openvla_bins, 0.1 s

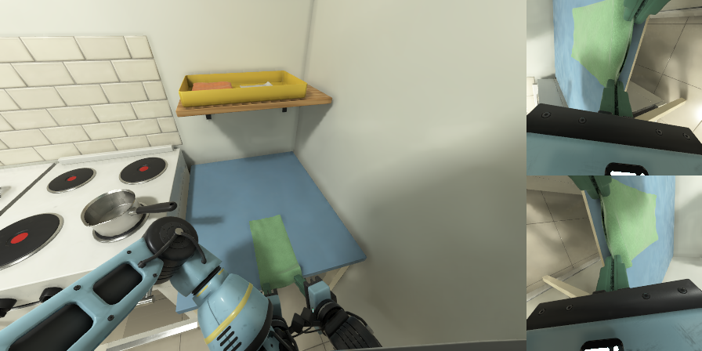R 109 323 538, -33 -5 94, -16 -98 -11, 2. L 11 336 520, -10 -9 99, 14 99 10, 2. Base. Head -3 40. Camera 1402, 0 -76 -64

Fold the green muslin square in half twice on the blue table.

128 128 128 128 128 128 9 128 128 128 127 128 128 0 128 128 128 128 128
